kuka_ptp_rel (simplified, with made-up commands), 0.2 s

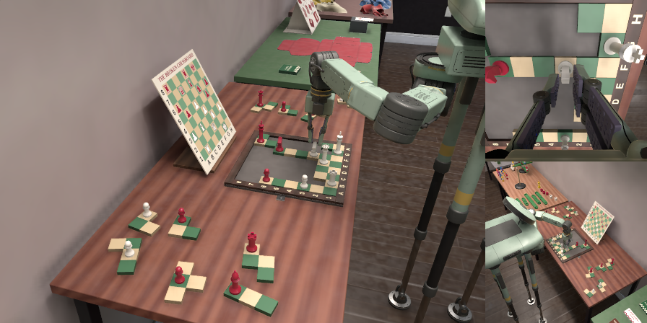R joints -74 100 79 137 76 90 29, 544 22 85, 0 0 -100, -100 6 0, 19. Torso joints 617. Base. Camera 512 1240 731, 19 -83 -53, -97 -22 1

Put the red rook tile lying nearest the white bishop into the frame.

PTP_REL {A1 2.09, A2 2.20, A3 -4.14, A4 -1.52, A5 -4.42, A6 1.53, A7 -1.29}
